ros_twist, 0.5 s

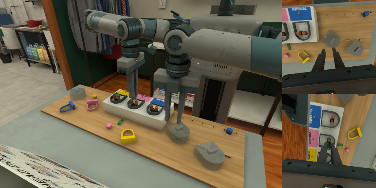R 505 -205 975, 1 0 -100, 99 13 1, 13. L 552 5 970, 0 0 -100, -22 98 0, 28. Camera 971 186 1327, -69 -52 -50, -59 81 -3

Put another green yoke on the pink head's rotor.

right_twist: {linear: {x: -0.001, y: 0.002, z: -0.009}, angular: {x: 0.00, y: 0.00, z: 0.00}}
right_gripper: {position: 0.006}
left_twist: {linear: {x: 0.000, y: 0.000, z: 0.000}, angular: {x: 0.00, y: 0.00, z: 0.00}}
left_gripper: {position: 0.028}
